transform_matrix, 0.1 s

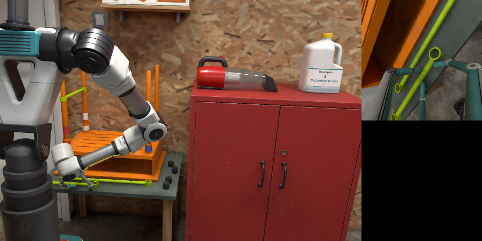R 433 -3 466, 66 2 -75, -75 -2 -66, 40, tips 0 -2 195, 32 21 186, -32 22 186. Base. Camera -821 -520 1154, 96 6 -28, 7 -100 3
matrix: 0.024 -0.748 0.663 0.433 -1.000 -0.018 0.016 -0.003 0.000 -0.664 -0.748 0.466; gripper: 0.040; thumb: 0.000 -0.002 0.195; index: 0.032 0.021 0.186; middle: -0.032 0.022 0.186
base: 0.000 0.000 0.000

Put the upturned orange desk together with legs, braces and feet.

matrix: 0.024 -0.751 0.660 0.432 -1.000 -0.015 0.019 -0.004 -0.004 -0.661 -0.751 0.481; gripper: 0.042; thumb: 0.000 0.010 0.190; index: 0.031 0.016 0.186; middle: -0.032 0.017 0.186
